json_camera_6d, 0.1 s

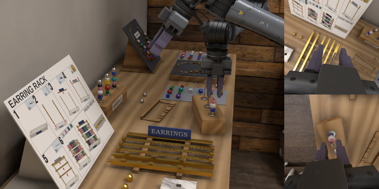R 241 -5 1445, -1 93 36, -100 -3 3, 23. L 37 -135 1250, -58 77 27, -5 -37 93, 40. Base. Camera 655, 1 -93 -36
{"right": {"position": [0.241, -0.005, 1.445], "rotation": [-0.042, 0.363, -0.931, -0.999, -0.025, 0.035], "gripper": 0.023}, "left": {"position": [0.037, -0.135, 1.250], "rotation": [-0.813, -0.524, -0.253, -0.052, -0.368, 0.928], "gripper": 0.040}, "base": [0.000, 0.000, 0.000]}

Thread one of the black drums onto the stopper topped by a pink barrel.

{"right": {"position": [0.250, -0.038, 1.466], "rotation": [-0.265, 0.348, -0.899, -0.964, -0.106, 0.243], "gripper": 0.026}, "left": {"position": [0.037, -0.135, 1.251], "rotation": [-0.813, -0.524, -0.253, -0.052, -0.368, 0.928], "gripper": 0.040}, "base": [0.000, 0.000, 0.000]}
